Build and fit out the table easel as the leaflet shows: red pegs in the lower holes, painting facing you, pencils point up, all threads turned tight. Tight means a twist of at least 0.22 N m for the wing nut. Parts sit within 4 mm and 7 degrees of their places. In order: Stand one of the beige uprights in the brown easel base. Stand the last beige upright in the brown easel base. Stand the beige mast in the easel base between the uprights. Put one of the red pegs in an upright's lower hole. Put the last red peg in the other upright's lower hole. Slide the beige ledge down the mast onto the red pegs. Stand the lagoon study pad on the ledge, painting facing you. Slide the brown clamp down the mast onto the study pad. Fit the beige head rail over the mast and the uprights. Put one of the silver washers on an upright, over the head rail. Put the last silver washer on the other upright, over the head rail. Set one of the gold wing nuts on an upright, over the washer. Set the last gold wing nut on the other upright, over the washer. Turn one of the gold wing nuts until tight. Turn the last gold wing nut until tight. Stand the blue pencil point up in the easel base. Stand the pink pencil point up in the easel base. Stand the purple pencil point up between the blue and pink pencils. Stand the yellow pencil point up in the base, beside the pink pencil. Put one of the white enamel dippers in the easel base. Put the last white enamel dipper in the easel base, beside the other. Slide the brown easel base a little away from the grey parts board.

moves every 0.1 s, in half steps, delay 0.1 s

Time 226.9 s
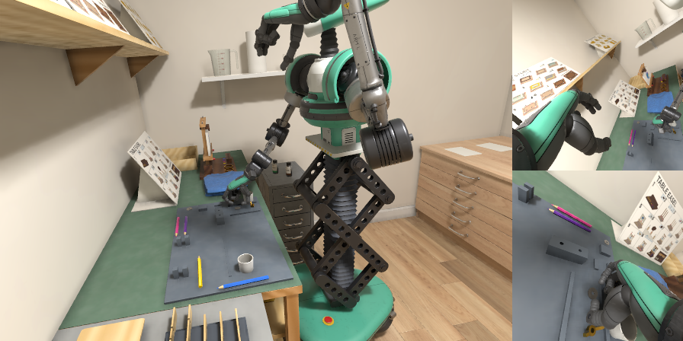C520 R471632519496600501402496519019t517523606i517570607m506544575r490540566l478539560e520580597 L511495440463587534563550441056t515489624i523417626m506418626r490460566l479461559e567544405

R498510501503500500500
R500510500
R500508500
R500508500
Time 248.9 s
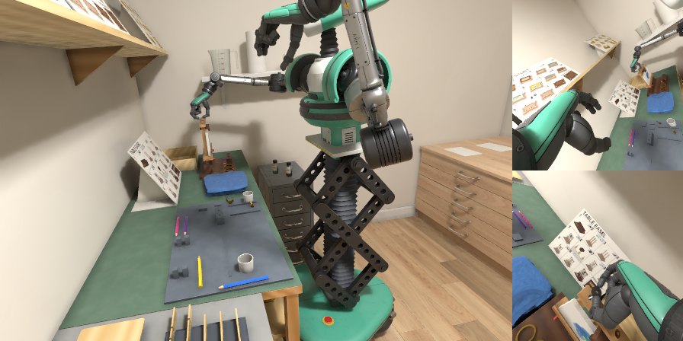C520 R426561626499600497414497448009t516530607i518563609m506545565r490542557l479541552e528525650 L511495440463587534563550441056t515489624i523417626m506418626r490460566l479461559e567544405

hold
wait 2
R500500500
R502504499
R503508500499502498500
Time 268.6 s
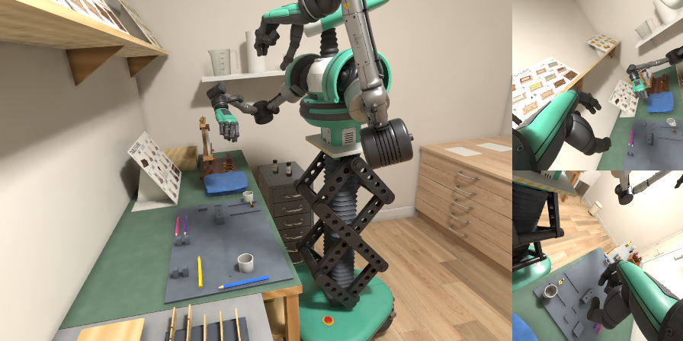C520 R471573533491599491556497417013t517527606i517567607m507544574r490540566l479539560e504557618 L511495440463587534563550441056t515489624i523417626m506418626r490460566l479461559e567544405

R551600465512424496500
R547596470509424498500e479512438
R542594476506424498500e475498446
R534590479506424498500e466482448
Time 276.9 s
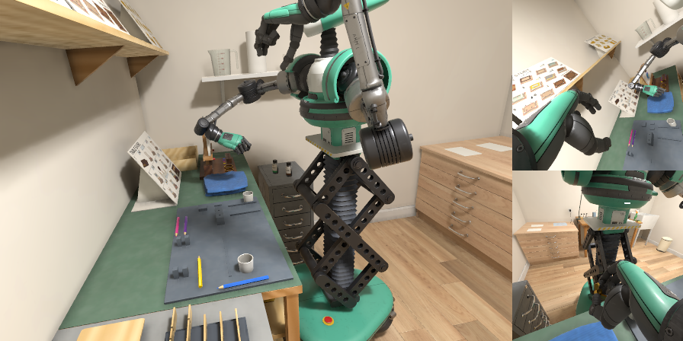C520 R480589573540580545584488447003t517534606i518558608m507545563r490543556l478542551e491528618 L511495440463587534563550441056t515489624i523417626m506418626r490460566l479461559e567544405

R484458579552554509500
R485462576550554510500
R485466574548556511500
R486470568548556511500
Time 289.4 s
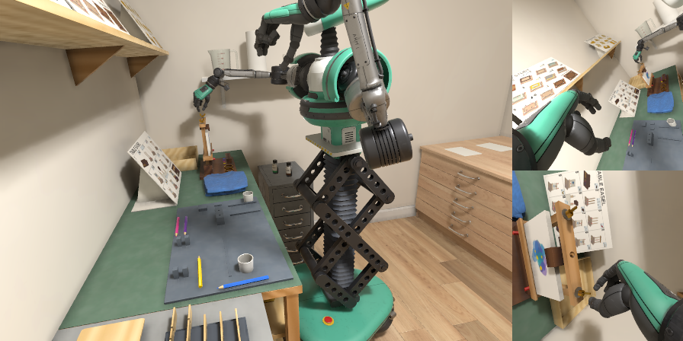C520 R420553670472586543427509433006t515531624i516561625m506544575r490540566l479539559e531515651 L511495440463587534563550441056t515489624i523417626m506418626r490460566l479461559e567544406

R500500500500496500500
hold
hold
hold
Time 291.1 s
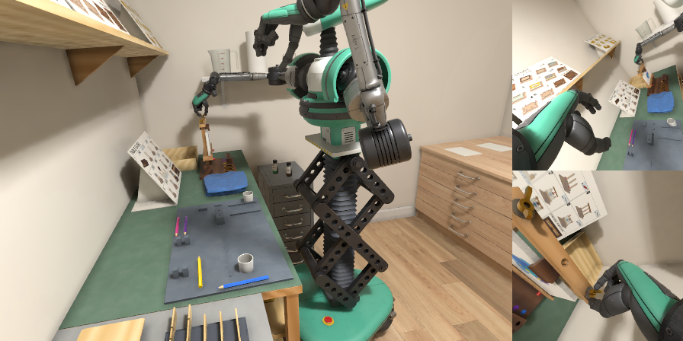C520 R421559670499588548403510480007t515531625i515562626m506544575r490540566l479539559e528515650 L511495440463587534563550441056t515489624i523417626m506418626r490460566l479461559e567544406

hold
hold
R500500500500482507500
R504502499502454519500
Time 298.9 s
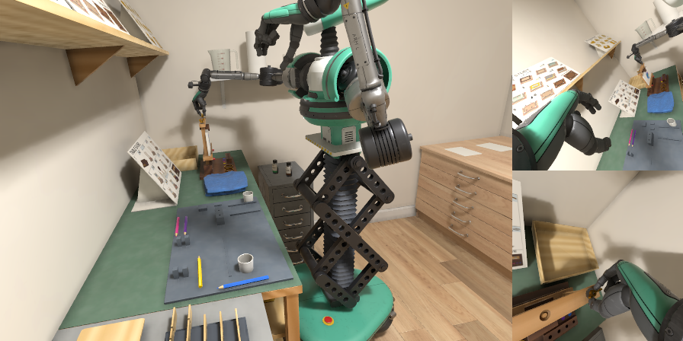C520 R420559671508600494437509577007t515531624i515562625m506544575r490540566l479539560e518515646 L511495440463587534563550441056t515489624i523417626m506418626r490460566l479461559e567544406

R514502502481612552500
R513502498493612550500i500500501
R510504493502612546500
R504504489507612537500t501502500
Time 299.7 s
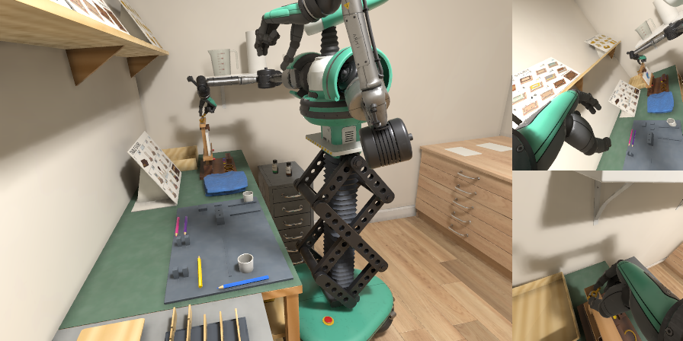C520 R421559670459586530570509571006t515532624i516563626m506544575r490540566l479539560e505517636 L511495440463587534563550441056t515489624i523417626m506418626r490460566l479461559e567544406

R499496498500506500500
R505494506499452498500
R511490512496416495500
R507488510492400489500t500501500
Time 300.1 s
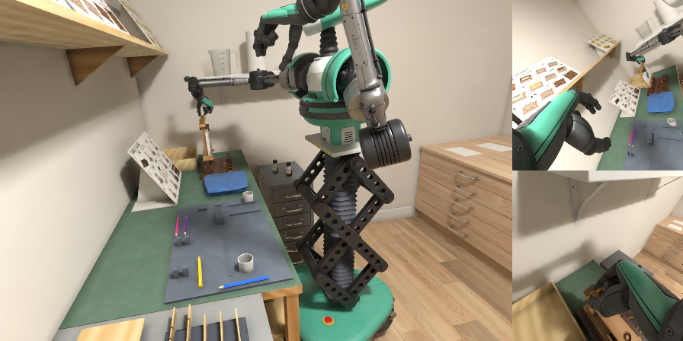C520 R421558670459586529568508573005t516532624i515562625m506544575r490540566l479539560e511517641 L511495440463587534563550441056t515489624i523417626m506418626r490460566l479461559e567544406

R500488510489392478500t499499500
R493488508488388467500
R486486505495386456500
R485486504503386450500
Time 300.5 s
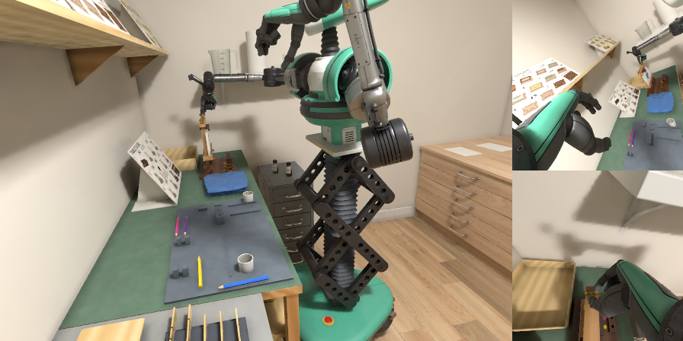C520 R421557671467594493503509600006t515532624i515562625m506544575r490540566l479539560e522516648 L511495440463587534563550441056t515489624i523417626m506418626r490460566l479461559e567544406

R486488498515388449500e468488487
R489490496525390449500e464484482
R491492492537388455500e479488488
R493496488544388462500e495502496
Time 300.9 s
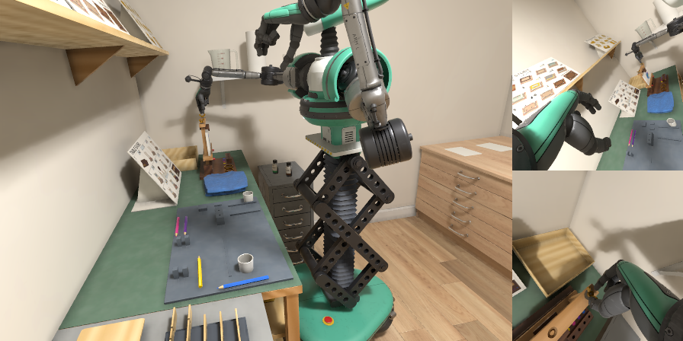C520 R420555671506599492442510581006t515532624i515562625m506544575r490540566l479539560e517514645 L511495440463587534563550441056t515489624i523417626m506418626r490460566l479461559e567544406

R499500488548388474500e521506514
R504500489546388485500
R510502493541390495500
R512502493531390502500
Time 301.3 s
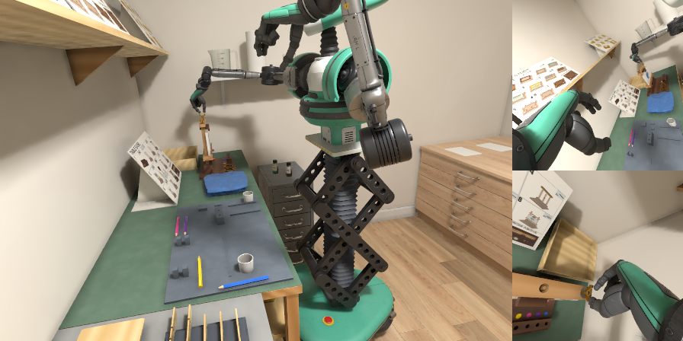C520 R420554670516593534402510520006t515532624i515562625m506544575r490540566l479539560e520514647 L511495440463587534563550441056t515489624i523417626m506418626r490460566l479461559e567544406

R513502498521392504500
R511502502508400504500
R508508504502414503500
R504518505498446501500
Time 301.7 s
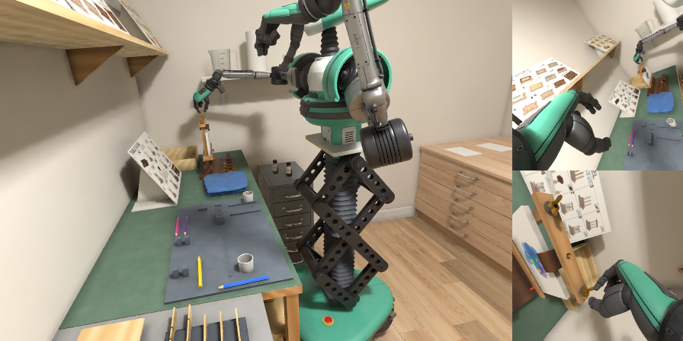C520 R421555670483585549414511450006t515532624i515562625m506544575r490540566l479539560e531515651 L511495440463587534563550441056t515489624i523417626m506418626r490460566l479461559e567544406

R502526503498478501500
R500520500
hold
hold
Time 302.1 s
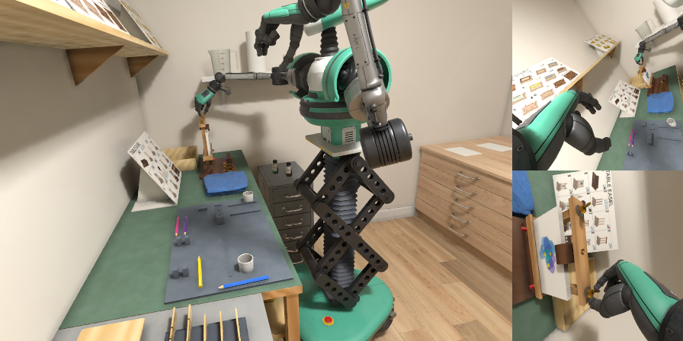C520 R421559670471585543428510431006t515531624i515562625m506544575r490540566l479539560e532515652 L511495440463587534563550441056t515489624i523417626m506418626r490460566l479461559e567544406

R502500499500506500500
R499502498499534498500
R495500496499566498500
R491498494494590499500
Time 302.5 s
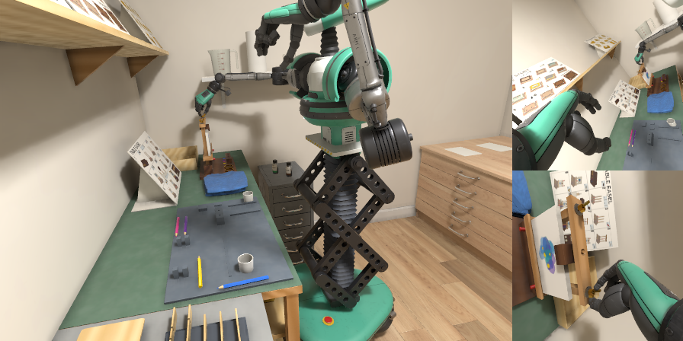C520 R421559670475586545423510437006t514531624i515562625m506544575r490540566l479539560e532515652 L511495440463587534563550441056t515489624i523417626m506418626r490460566l479461559e567544406

R489498498486602498500t501501500
R488496504476610498500
R490496510466614501500e431496471
R494496512459614508500t502502500e441490471
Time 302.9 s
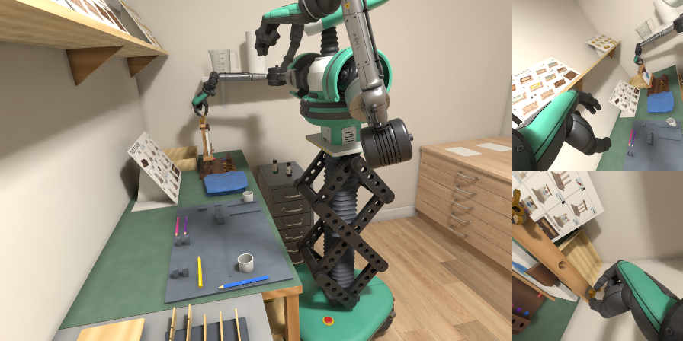C520 R420559670511591539401509507007t514530625i515562625m506544575r490540566l479539560e521516647 L511495440463587534563550441056t515489624i523417626m506418626r490460566l479461559e567544406

R500494513456614518500
R505496514456612531500t502503500
R510498510460612540500
R513500508467610547500
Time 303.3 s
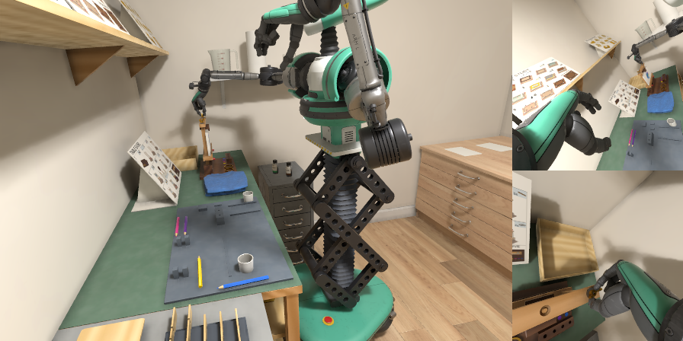C520 R420559671511599497432509573007t515531625i515562625m506544575r490540566l479539560e518515645 L511495440463587534563550441056t515489624i523417626m506418626r490460566l479461559e567544406

R512500503477610552500
R514502499487612552500t501502499i500499500
R512502493499612548500
R508504491507612540500
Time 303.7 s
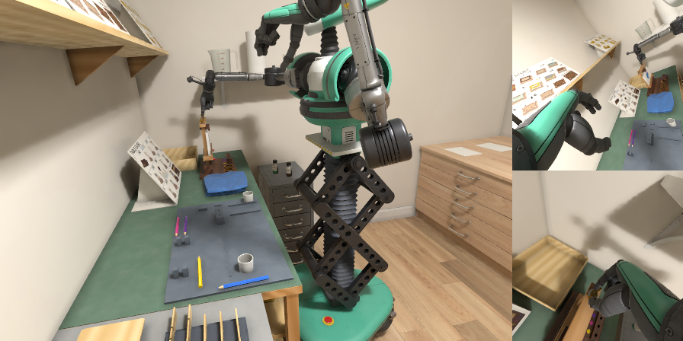C520 R421559671468594491499509600005t515533624i515562625m506544575r490540566l479539560e523516648 L511495440463587534563550441056t515489624i523417626m506418626r490460566l479461559e567544406

R502504489510612530500e434504465
R499504488509606518500e409504445
R494498492506596508500t501500500e398504426
R495500494503584500500e398504414
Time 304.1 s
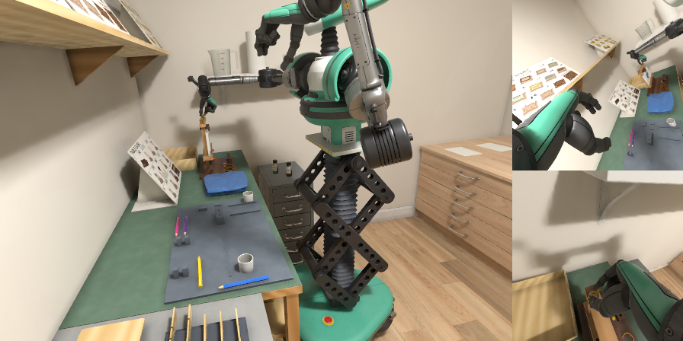C520 R421559670457586527565509575005t515533624i515562626m506544575r490540566l479539560e507518638 L511495440463587534563550441056t515489624i523417626m506418626r490460566l479461559e567544406

R498498497500532500500e458500464
R503494500500470500500
R510490510499426498500t501500500
R508490511494406492500
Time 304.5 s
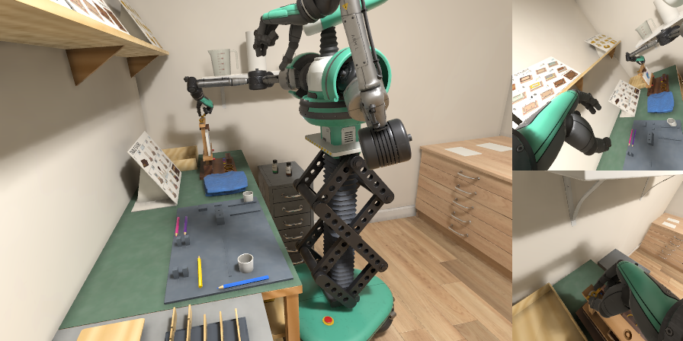C520 R421558670460586532572508569005t516532624i515562625m506544575r490540566l479539560e509517640 L510495440463587534563550441056t515489624i523417626m506418626r490460566l479461559e567544406

R503488510490394483500t499499500
R494488509488388471500
R490486507491386462500
R486486505500388453500
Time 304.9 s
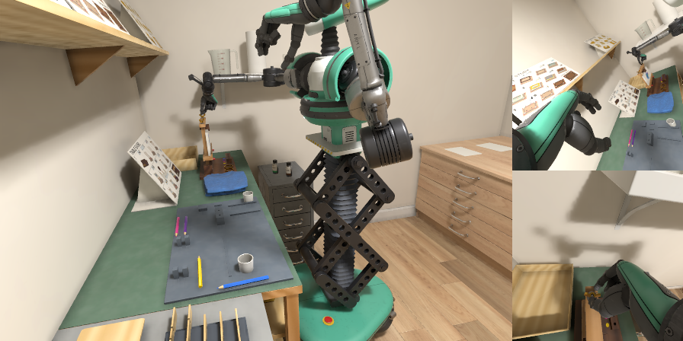C520 R421557671464593496510508599006t515532624i515561625m506544575r490540566l479539560e522516648 L511495440463587534563550441056t515489624i523417626m506418626r490460566l479461559e567544406

R486486501510388450500
R485488496522388449500e465486483
R490492493533388451500
R492492489542388459500
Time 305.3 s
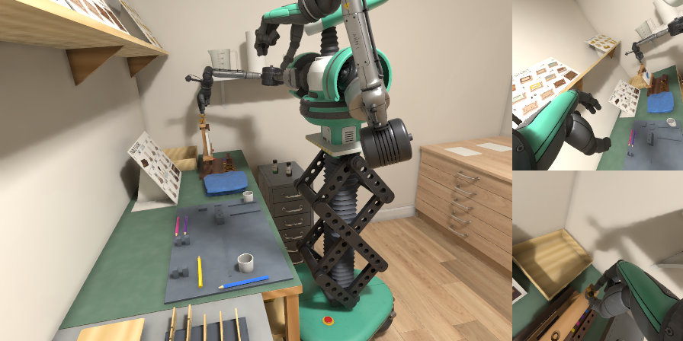C520 R420555671506600492440510580006t515531624i515562625m506544575r490540566l479539560e516514645 L511495440463587534563550441056t515489624i523417626m506418626r490460566l479461559e567544406

R498498487546388468500
R502500489546390481500
R508502491543390491500
R512502493536388501500
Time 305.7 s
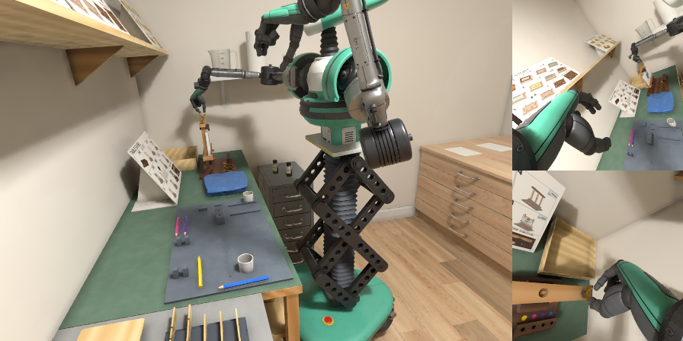C520 R420554670516593534402510519006t515531624i515562625m506544575r490540566l479539560e522515648 L511495440463587534563550441056t515489624i523417626m506418626r490460566l479461559e567544406

R512502496526390505500
R511502502514398505500
R510506503504404502500
R505514504500432503500
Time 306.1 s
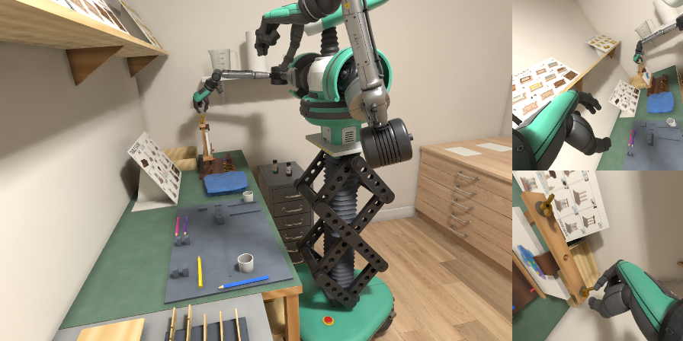C520 R421555670486586550411511457006t515531624i515561625m506544575r490540566l479539560e531515651 L511495440463587534563550441056t515489624i523417626m506418626r490460566l479461559e567544406

R501524502497468502500
R500524500
hold
R500502500500500500500
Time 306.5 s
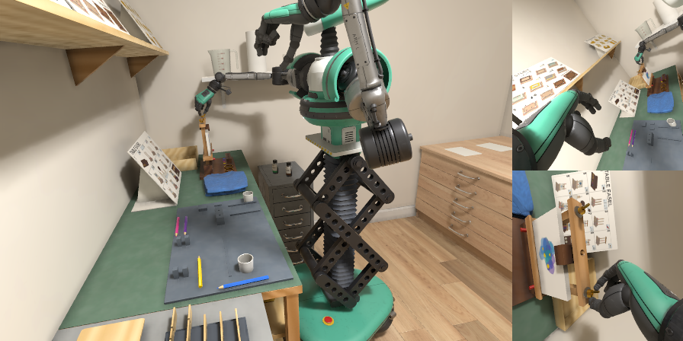C520 R421559670471586543428510431006t515531624i515561625m506544575r490540566l479539560e532515652 L511495440463587534563550441056t515489624i523417626m506418626r490460566l479461559e567544406

hold
hold
R499500498500534500500
R496500498500568500500
R490498497496592498500
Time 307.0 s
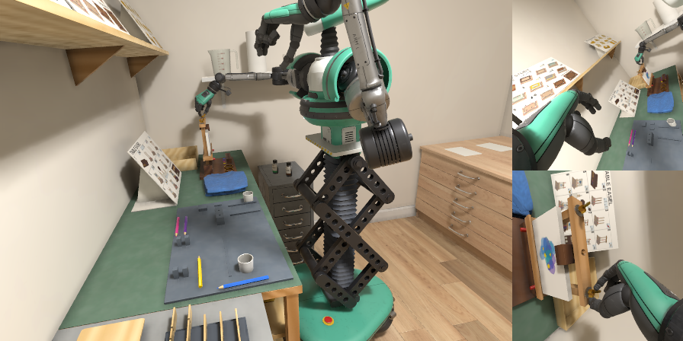C520 R421559670477586546419510442007t515531624i515562625m506544575r490540566l479539560e532515652 L511495440463587534563550441056t515489624i523417626m506418626r490460566l479461559e567544406

R487498500488602497500t501501500
R488496504476610498500e436496478
R492496509466612501500t501502500
R495494514459614508500
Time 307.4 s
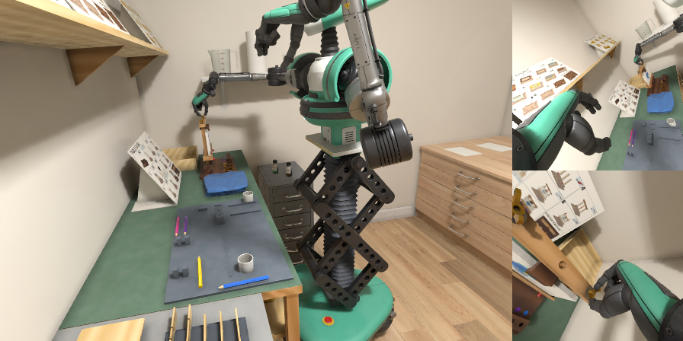C520 R420559670507590543400509498007t514530624i515562625m506544575r490540566l479539560e525516649 L511495440463587534563550441056t515489624i523417626m506418626r490460566l479461559e567544406

R501498514454614519500
R505498514456612531500t502503500
R508498511460610540500
R513498508469612548500
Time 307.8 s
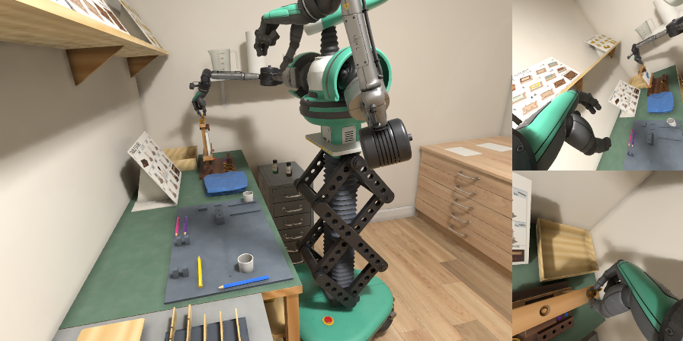C520 R420559671511599497432509573007t515531625i515562626m506544575r490540566l479539560e518515645 L511495440463587534563550441056t515489624i523417626m506418626r490460566l479461559e567544406

R515500504477612552500
R514502499487612552500
R511504494497610550500t501502499
R507504490505612541500e470500487
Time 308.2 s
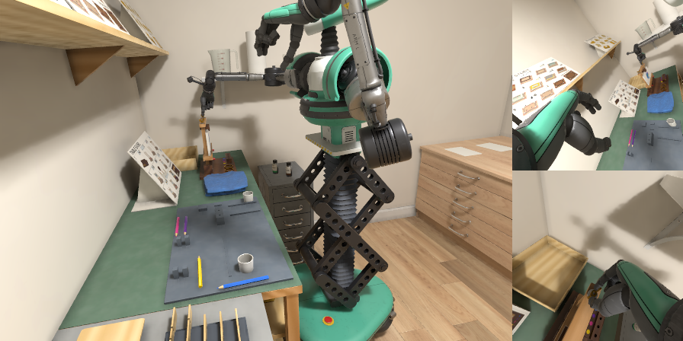C520 R421559671473596489490509599005t515532625i515562626m506544575r490540566l479539560e523516648 L511495440463587534563550441056t515489624i523417626m506418626r490460566l479461559e567544406

R503504488510612530500t501501499
R497500490510606517500
R496500491506596508500
R495500494502584503500t501500500
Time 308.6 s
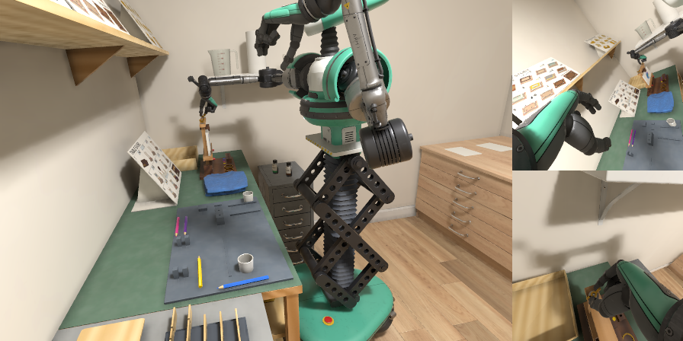C520 R421559670457586528565508575005t515532624i515562626m506544575r490540566l479539560e507517638 L511495440463587534563550441056t515489624i523417626m506418626r490460566l479461559e567544406

R496500495500550500500
R500498497502508499500
R504496502500480500500
R505496504500472500500
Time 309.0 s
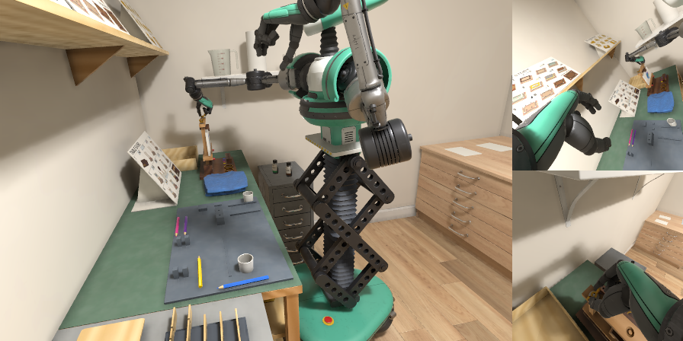C520 R421559670466585539583508555006t515532624i515562626m506544575r490540566l479539560e500518632 L511495440463587534563550441056t515489624i523417626m506418626r490460566l479461559e567544406

R502496503500472500500
R501498502500472500500t499500500
R501498502499472498500
R501498502499470498500
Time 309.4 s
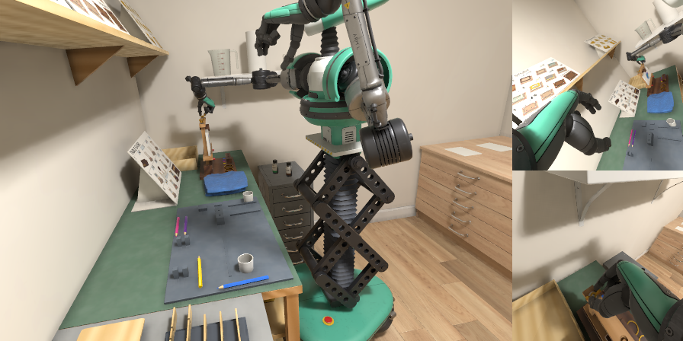C520 R421558670458586531570508571005t515532624i515562625m506544575r490540566l479539560e509518639 L511495440463587534563550441056t515489624i523417626m506418626r490460566l479461559e567544406

R502494506495446494500
R502490509490414487500
R500486513488394474500
R494486509491390464500
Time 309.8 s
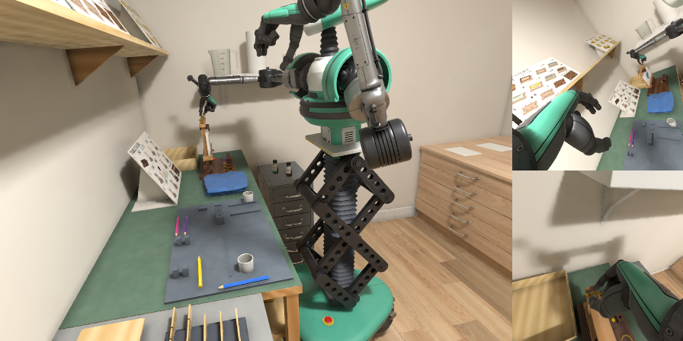C520 R421558671456590508533508594005t515532624i515561625m506544575r490540566l479539560e521516647 L511495440463587534563550441056t515489624i523417626m506418626r490460566l479461559e567544406

R489486506498388454500
R484486502507388450500e481490492
R483488498519388448500e465488483
R488490494530390450500e467490482
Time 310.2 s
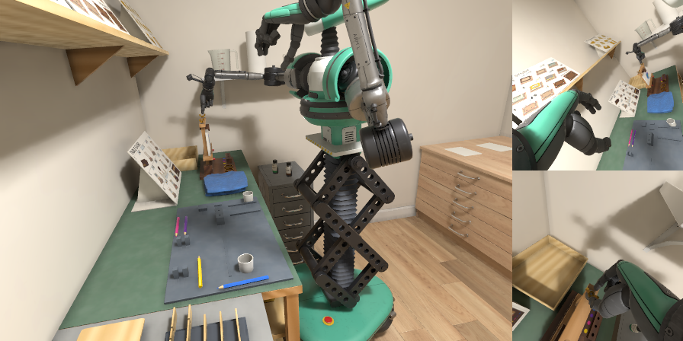C520 R420556671492599487461509591005t515532624i515561625m506544575r490540566l479539560e518515646 L511495440463587534563550441056t515489624i523417626m506418626r490460566l479461559e567544406

R493496490539390456500e483494490
R497498490547388465500
R502500489548388477500
R506500488545390487500
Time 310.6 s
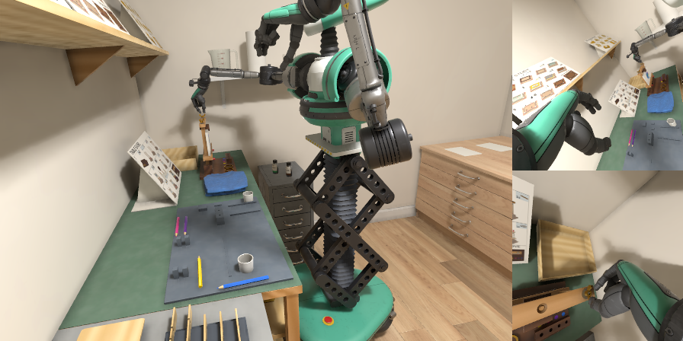C520 R420555670519596521409509541005t515532624i515561625m506544575r490540566l479539560e518514646 L511495440463587534563550441056t515489624i523417626m506418626r490460566l479461559e567544406

R510502490538390497500
R512502493530390503500
R513502500518394504500
R511504504507402502500
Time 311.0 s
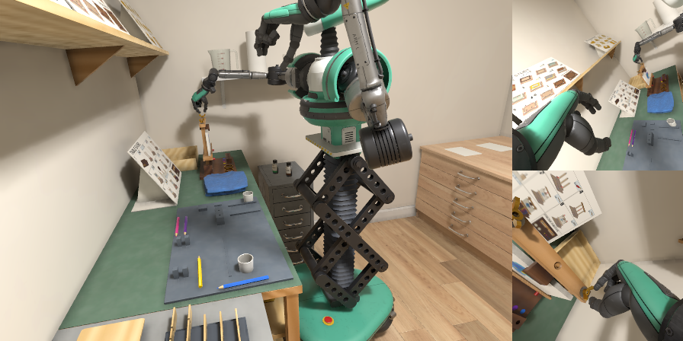C520 R421555669493586550405510469005t515532624i515561625m506544575r490540566l479539560e531515651 L511495440463587534563550441056t515489624i523417626m506418626r490460566l479461559e567544406

R506510505500422503500
R502522503497456502500
R501526502498486501500
hold
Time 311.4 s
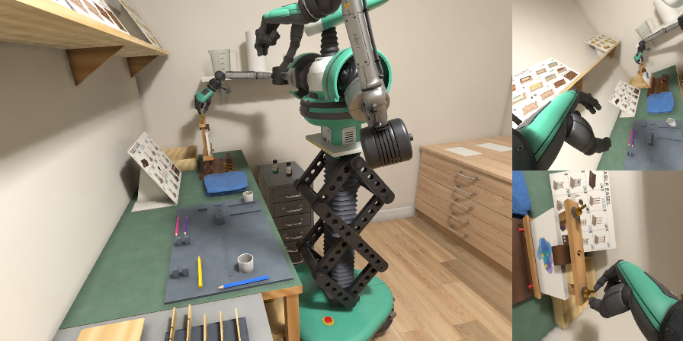C520 R421558670470585543428510431005t515532624i515561625m506544575r490540566l479539560e532516652 L511495440463587534563550441056t515489624i523417626m506418626r490460566l479461559e567544406

R502504499
hold
R500500500
R500500500500504500500
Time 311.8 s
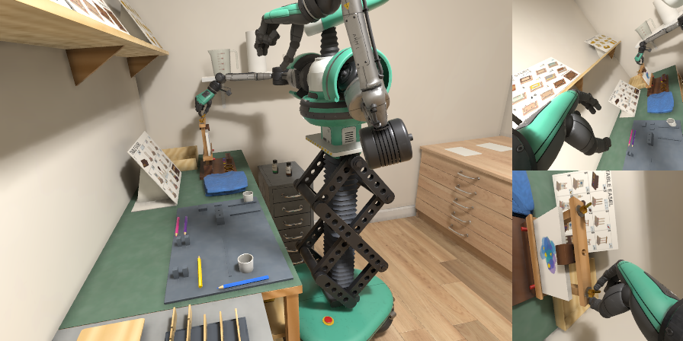C520 R421559670471585543428510431005t515532624i515561625m506544575r490540566l479539560e532516652 L511495440463587534563550441056t515489624i523417626m506418626r490460566l479461559e567544406

R496502498499530498500
R493500498499562498500
R490500497495586496500
R487498500488602497500
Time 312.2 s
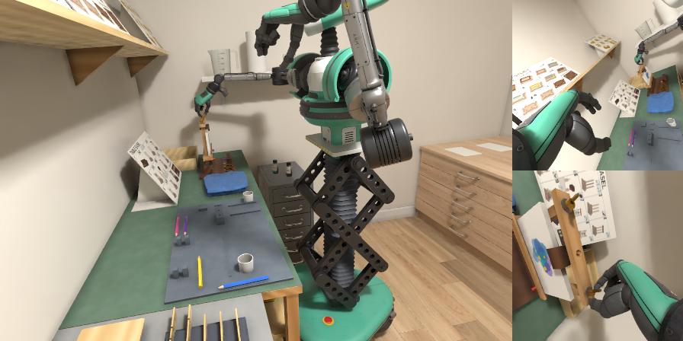C520 R421559670488586549409510460006t514531624i515562625m506544575r490540566l479539560e531516651 L511495440463587534563550441056t515489624i523417626m506418626r490460566l479461559e567544406

R488498504478610497500t502501500e439498478
R490496510468614501500e434492472
R494496512460614507500
R498496514456614518500
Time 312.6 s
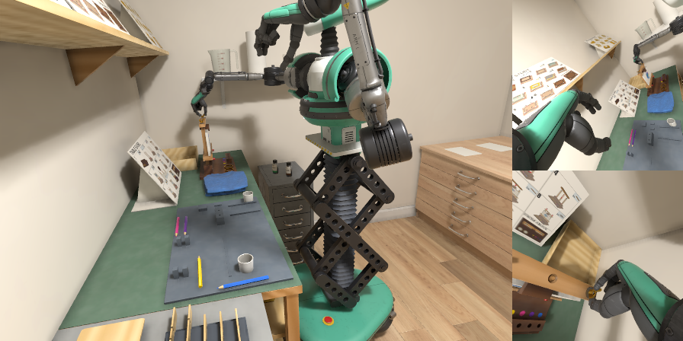C520 R420559670517594531403510524007t514531624i515562625m506544575r490540566l479539560e522515647 L511495440463587534563550441056t515489624i523417626m506418626r490460566l479461559e567544406

R505498514454612529500
R510498513460610540500t502502500i500501500
R513498508466610548500
R515500504477612552500t502503500
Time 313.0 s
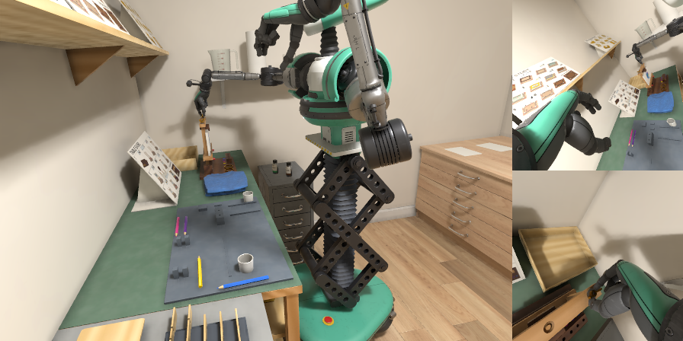C520 R420559671503600491445509583007t515531625i516562625m506544575r490540566l479539560e517515645 L511495440463587534563550441056t515489624i523417626m506418626r490460566l479461559e567544406

R514500499487612552500
R511502494496612548500i499499500
R507504492504612542500e473502488
R503504490510612530500e438500467
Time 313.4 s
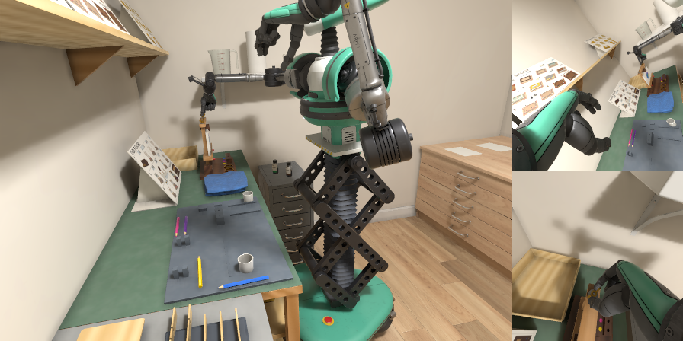C520 R421559671458591503524508597006t516532625i515563626m506544575r490540566l479539560e521516647 L511495440463587534563550441056t515489624i523417626m506418626r490460566l479461559e567544406

R499502488510606520500t500501499
R496502491507596510500
R495500494504586502500
R498498497502540499500i500499499
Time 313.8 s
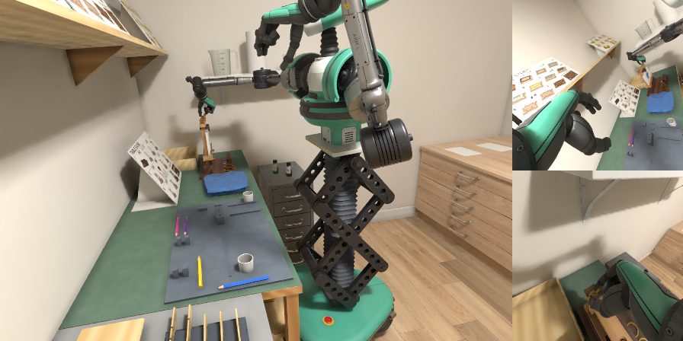C520 R421559670463586536579509561006t515532624i515562626m506544575r490540566l479539560e503517634 L511495440463587534563550441056t515489624i523417626m506418626r490460566l479461559e567544406

R503496500500476500500
R509492508499430498500t501501500
R508490511492406493500
R503488510488394484500t500499500
